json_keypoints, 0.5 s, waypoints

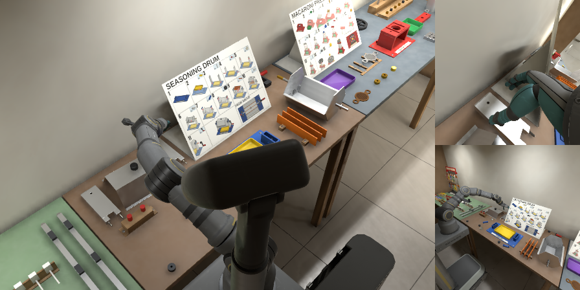R 663 -176 91, 36 2 -93, 18 -98 5, 68, tips 12 -1 105, 20 79 106, 6 80 105. Base. Camera -237 390 1116, 50 -48 -72, -70 -72 -1
{"arm": {"points": [619.8, -177.6, 202.9, 655.4, -132.4, 88.7, 671.0, -219.2, 93.3], "thumb": [12.4, -1.2, 104.7], "index": [19.9, 79.3, 105.7], "middle": [5.7, 80.1, 105.2]}, "base": [0.0, 0.0, 0.000]}

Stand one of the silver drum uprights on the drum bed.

{"arm": {"points": [589.4, -187.2, 147.8, 640.5, -143.3, 39.0, 640.0, -231.8, 39.1], "index": [19.8, 79.6, 105.6], "middle": [5.7, 80.4, 105.2]}, "base": [0.1, 0.1, 0.000]}
